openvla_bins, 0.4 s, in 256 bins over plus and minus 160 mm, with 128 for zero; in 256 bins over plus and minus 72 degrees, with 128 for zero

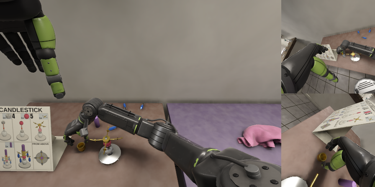R -293 228 636, 0 81 59, -100 5 -7, 49, tips 15 15 124, 24 78 125, 7 79 125, -10 40 66, -21 39 59. L -156 -32 237, 0 82 58, 59 47 -66, 96, tips 15 12 123, 21 -106 124, 4 -106 125, -13 -107 122, -28 -104 102. Base. Camera 624, 0 -82 -58

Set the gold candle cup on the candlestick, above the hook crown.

130 144 141 128 128 128 129 128 128 128 128 128 128 128 128 128 128 128 128 128 128 128 128 128 128 128 128 128 255 128 128 128 128 128 128 128 128 128 128 128 128 128 128 128 128 128 128
